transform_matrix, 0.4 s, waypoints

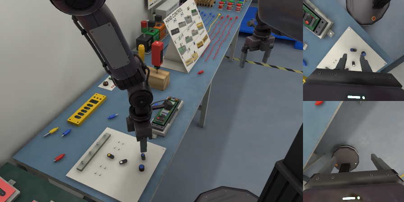R 403 -186 935, 0 0 -100, 0 -100 0, 110. L 182 402 864, 0 0 -100, -99 13 0, 41. Base. Camera -353 550 1493, 74 -25 -63, -33 -94 -1
right matrix: 1.000 0.000 -0.002 0.403 0.000 -1.000 -0.001 -0.186 -0.002 0.001 -1.000 0.935; gripper: 0.110
left matrix: -0.128 -0.992 0.003 0.182 -0.992 0.128 0.001 0.402 -0.001 -0.003 -1.000 0.864; gripper: 0.041
base: 0.000 0.000 0.000

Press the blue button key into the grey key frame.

left matrix: -0.129 -0.992 -0.001 0.183 -0.992 0.129 0.008 0.401 -0.007 0.002 -1.000 0.801
